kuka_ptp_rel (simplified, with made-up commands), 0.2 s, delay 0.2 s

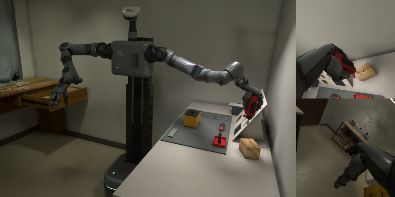R joints 26 91 -60 130 13 -40 83, 520 -269 191, 16 1 -99, 98 9 16, 96, tips 17 -13 122, 29 106 123, 6 107 125, -13 40 66. L joints 2 67 16 71 23 -98 81, 349 797 271, -7 1 -100, 36 -93 -4, 36, tips 10 -21 123, 26 -71 124, 6 -74 125, -14 -66 121. Torso joints 691. Base. Camera 1536 644 613, -91 -31 -28, -33 94 3

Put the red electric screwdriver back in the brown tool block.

R: PTP_REL {A1 -0.06, A2 0.05, A3 0.01, A4 -0.05, A5 -0.04, A6 0.13, A7 0.05}
L: PTP_REL {A1 0.35, A2 -0.22, A3 -0.41, A4 -0.75, A5 -0.20, A6 0.26, A7 0.48}
L: GRIP(20.1)
